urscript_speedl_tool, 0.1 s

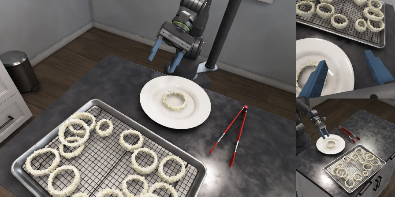R 75 388 518, -41 64 -65, -90 -40 17, 70. Camera 559, 6 73 68, 100 -8 0

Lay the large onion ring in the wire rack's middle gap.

speedl(in_tool([0.034, -0.136, 0.057, 0.33, -0.49, -0.40]), a=5)
rq_move(168)
